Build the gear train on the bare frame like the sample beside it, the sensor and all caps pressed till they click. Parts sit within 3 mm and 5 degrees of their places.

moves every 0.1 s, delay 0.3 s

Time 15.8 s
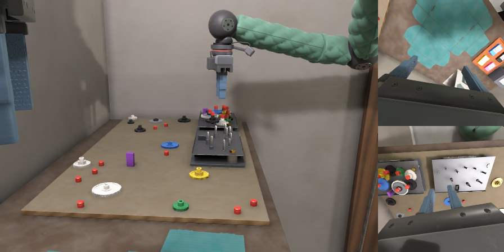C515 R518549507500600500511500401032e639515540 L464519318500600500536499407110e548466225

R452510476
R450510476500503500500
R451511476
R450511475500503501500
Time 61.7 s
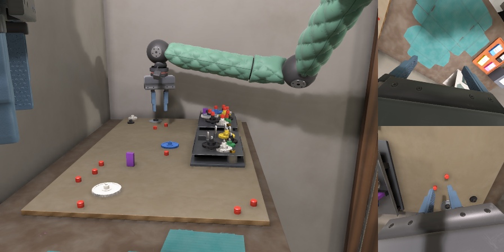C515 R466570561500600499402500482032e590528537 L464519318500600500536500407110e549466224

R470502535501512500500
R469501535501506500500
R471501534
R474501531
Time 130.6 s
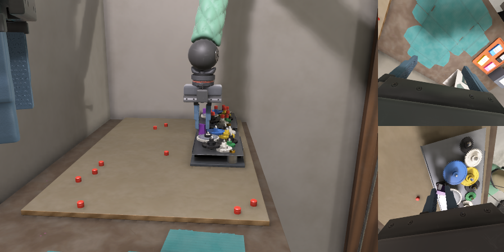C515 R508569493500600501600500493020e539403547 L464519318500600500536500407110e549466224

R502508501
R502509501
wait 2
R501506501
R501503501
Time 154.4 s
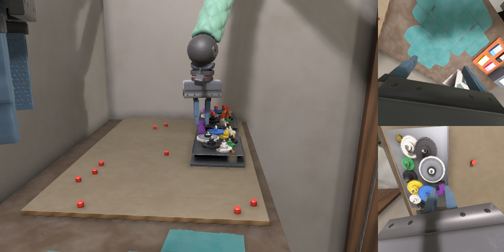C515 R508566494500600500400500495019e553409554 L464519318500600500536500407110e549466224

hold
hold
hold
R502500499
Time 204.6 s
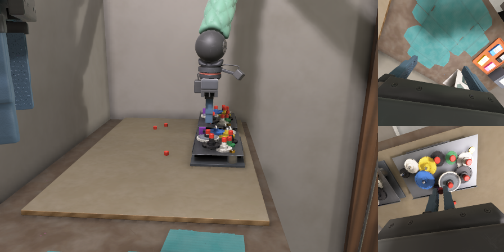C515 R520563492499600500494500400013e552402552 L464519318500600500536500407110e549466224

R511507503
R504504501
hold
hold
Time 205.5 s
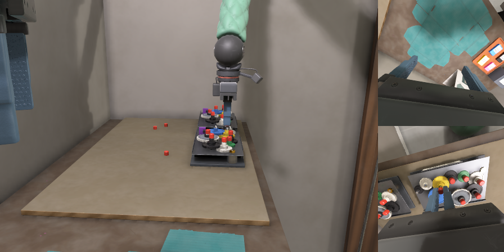C515 R527566494500600500494500400013e553402552 L464519318500600500536500407110e549466224

R501504500
R501502499
R502501499
R502501499
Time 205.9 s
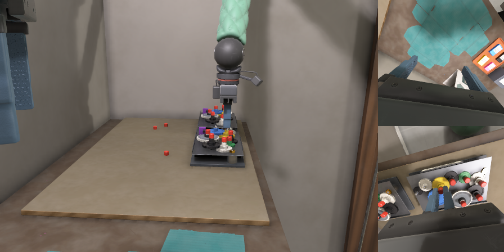C515 R527568494500600500494500400013e553404553 L464519318500600500536500407110e549466224

R502501499
hold
hold
R501501499500500500510
R501501499500500500508
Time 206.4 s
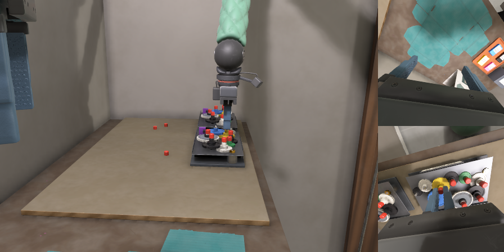C515 R527569494500600500494500400013e553405553 L464519318500600500536500407110e549466224

hold
hold
R501494500
R500487499
R490482496
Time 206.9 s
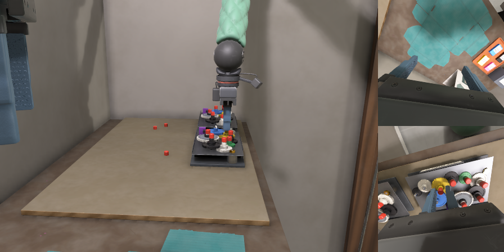C515 R527570494500600500494500400021e552406553 L464519318500600500536499407110e549466224

R475481492
R460487490
R453497488
R449505487500500500510
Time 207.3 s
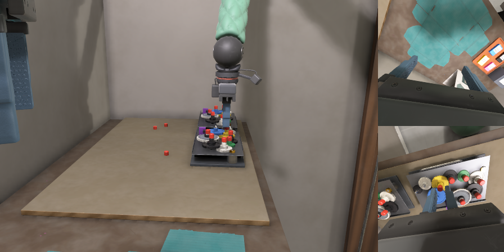C515 R524565493500600500494500400021e552401552 L464519318500600500536500407110e549466224

R450509488
R453511488
R456512488
R462513489
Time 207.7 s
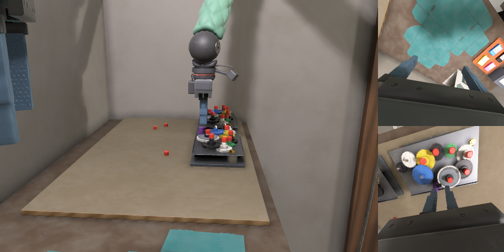C515 R504564488500600500494500400028e548413554 L464519318500600500536499407110e549466224

R469515491
R480514495
R490512497
R498507499
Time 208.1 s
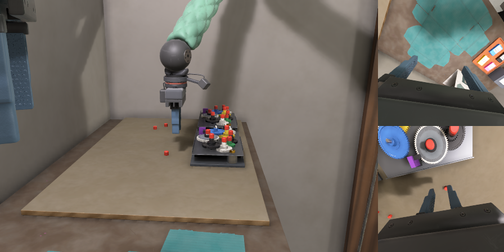C515 R485571483500600500494500400031e546432556 L464519318500600500536500407110e549466224

R501503499
hold
hold
hold
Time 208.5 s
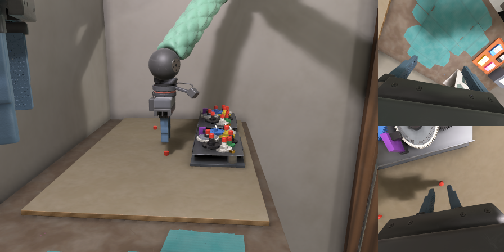C515 R482575483500600500494500400031e545438556 L464519318500600500536500407110e549466224

hold
hold
R501498501
hold
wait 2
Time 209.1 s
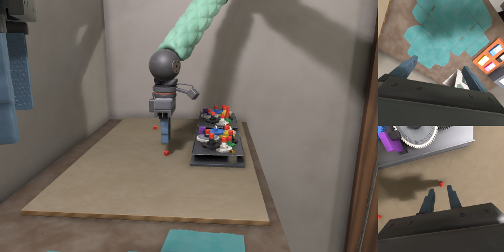C515 R481575483500600500494500400031e545438556 L464519318500600500536500407110e549466224

R502506499
R501514498
R501519498
R501519499
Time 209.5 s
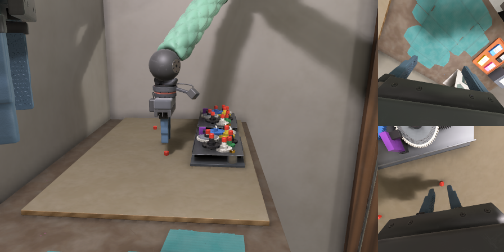C515 R482576483500600500494500400031e545439556 L464519318500600500536500407110e549466224

R502515500
R502508499
R501502499
hold
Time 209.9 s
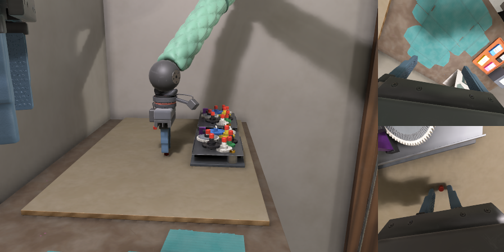C515 R482584483500600500494500400031e545447556 L464519318500600500536499407110e549466224

hold
R501498500500500500469
hold
hold
hold
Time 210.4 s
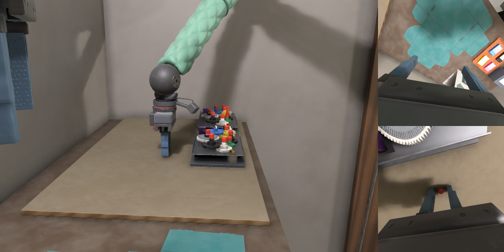C515 R482585482500600500494500400031e545448556 L464519318500600500536500407110e549466224

hold
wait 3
R502491500
R504481501
R509467503
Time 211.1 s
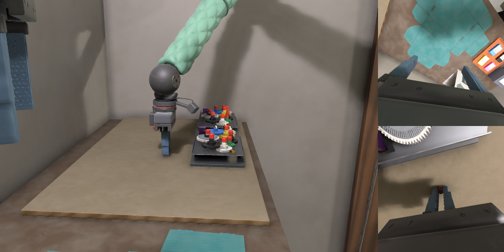C515 R482585482500600500494500400013e545448556 L464519318500600500536500407110e549466224

R518459506
R529459511
R539465516
R545475519
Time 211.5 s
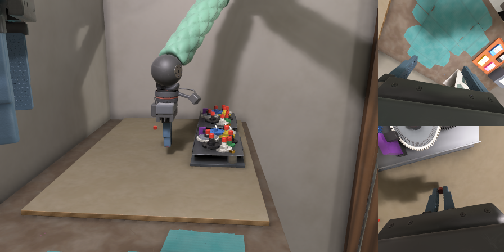C515 R485574484500600500494500400013e545434556 L464519318500600500536499407110e549466224

R549482521
R549489520
R544494518
R538499515
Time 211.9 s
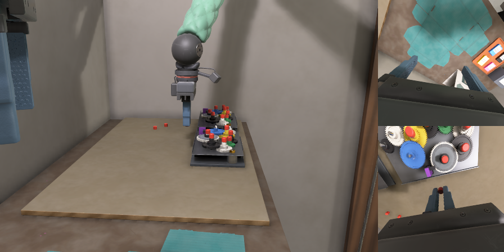C515 R502563492499600500494500400013e549407552 L464519318500600500536500407110e549466224

R529504512
R517507507
R509507503
R503504500
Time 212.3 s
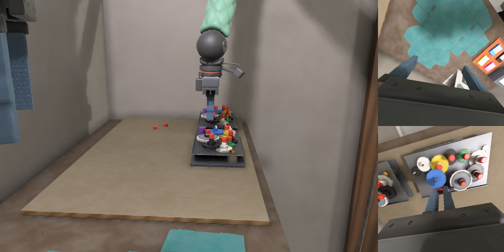C515 R517563498500600500494500400013e552398550 L464519318500600500536500407110e549466224

R502501500
hold
hold
hold
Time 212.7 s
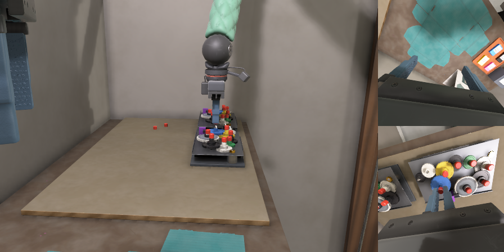C515 R519566500500600500494500400013e552400551 L464519318500600500536499407110e549466224

hold
R501500499
R501502499
R502504499
R502505499
R502504499
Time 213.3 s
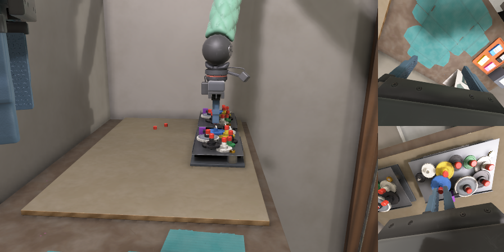C515 R519566499500600500494500400013e552400551 L464519318500600500536500407110e549466224

R501503499
R501502499
R502501499
hold
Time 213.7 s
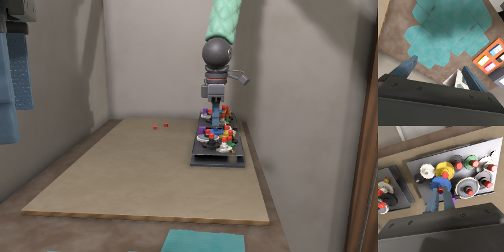C515 R519568499500600500494500400013e551403552 L464519318500600500536500407110e549466224

hold
R502500499500500500510
R502500499500500500508
hold
R501500500
